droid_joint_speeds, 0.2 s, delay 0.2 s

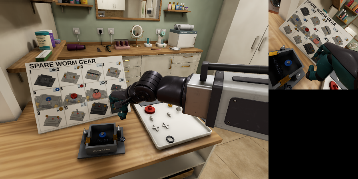R joints -61 82 30 -21 -38 34, 382 559 948, 9 16 -98, 76 63 17, 16, tips 17 23 104, 17 72 106, 6 36 87, -9 31 78, -18 32 70. Torso joints 696. Base. Camera -37 476 1297, 87 3 -50, 6 -100 4

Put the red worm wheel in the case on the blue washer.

[0.13, -0.03, -0.028, -0.50, -0.14, 0.86, 0.83, 0.000, 0.000, 0.000, 0.000, 0.000, 0.000, 0.000, 0.000, 0.000, 0.000, 0.000, 0.000, 0.000, 0.000, 0.000, 0.000, 0.000, 0.000, 0.00]
